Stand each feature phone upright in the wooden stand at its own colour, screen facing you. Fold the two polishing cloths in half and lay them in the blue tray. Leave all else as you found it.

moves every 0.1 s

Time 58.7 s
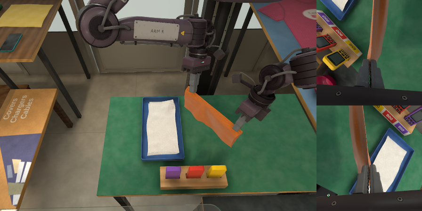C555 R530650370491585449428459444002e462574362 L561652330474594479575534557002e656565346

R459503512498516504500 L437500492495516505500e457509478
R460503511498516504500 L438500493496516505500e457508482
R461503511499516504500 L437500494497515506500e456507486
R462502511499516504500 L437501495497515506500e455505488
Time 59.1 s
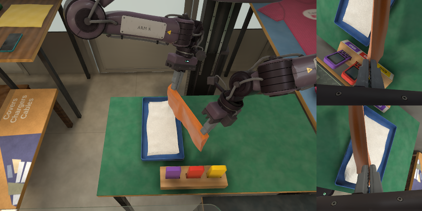C555 R513651374475583450419454464002e454572367 L534653328462591482583542537002e637569338

R463502510499516504500 L437500496497515506500
R464503510500516504500 L437500498497515506500
R464502510500515503500 L438500499497515506500
R467502509500514503500 L442500500498514506500
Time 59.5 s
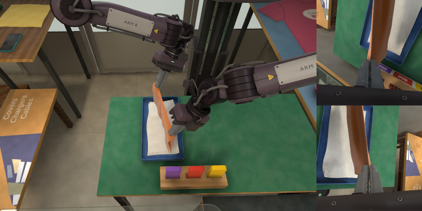C555 R497652377461581457415450484002e446567374 L507653327451587489585550516002e616571335

R471502507500513503500 L447499500498513506500
R476501506500511502500 L457499501498511505500
R482501506501509502500 L467498501499508504500
R488501505501506501500 L478499501499505503500
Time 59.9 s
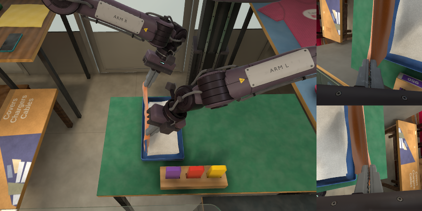C555 R487652378452580463415448497002e441563381 L490653328445584496583555503002e601571337

R493501504501504501500 L487499500499503502500
L494499500
hold
R501500502
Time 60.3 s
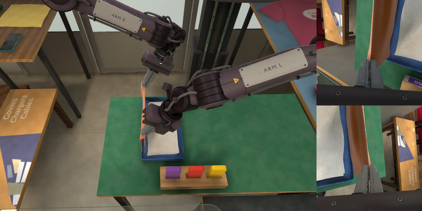C555 R486652378451580465415447499002e440562383 L487653328444583497583556502002e597570338

hold
hold
hold
hold
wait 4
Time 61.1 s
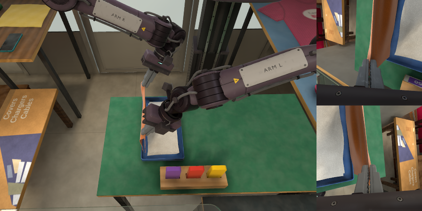C555 R486652378451580465415447499002e439562383 L487653328444583497583556502002e597570338

R502505502 L501503499
R505511502 L504508499
R510518503 L509516500
R516524503500500501500 L516523500
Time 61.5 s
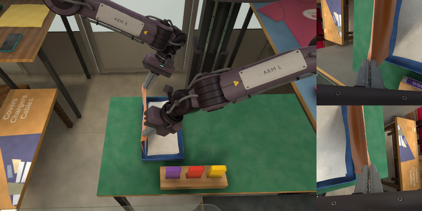C555 R488656378451580465415447499002e442565381 L489657328444583497583556502002e598572338

R523528503 L523527500
R528529503 L527528500
R531529504 L529528501
R531529504501499501500 L530527500
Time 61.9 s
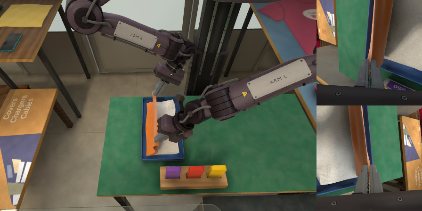C555 R498668379450579464416446499002e452578380 L499669328444583497583556502002e605576340

R531528503 L530527500
R530526503 L529525500
R527522503 L526522500e511504502
R523518503500500500500 L521517500
